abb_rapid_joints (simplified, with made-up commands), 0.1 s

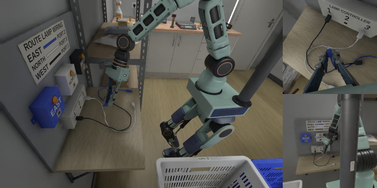R joints 3 27 0 107 31 32 -66, 588 50 963, 31 26 -91, 63 -78 -1, 15. Torso joints 355. Base. Camera 548 580 1426, -17 -76 -62, -98 16 7
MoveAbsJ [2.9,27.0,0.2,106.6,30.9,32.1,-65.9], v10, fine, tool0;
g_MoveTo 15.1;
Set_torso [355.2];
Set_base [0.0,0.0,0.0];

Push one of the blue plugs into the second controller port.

MoveAbsJ [-5.5,27.7,-6.0,105.9,29.2,27.8,-49.3], v400, fine, tool0;
g_MoveTo 0.4;
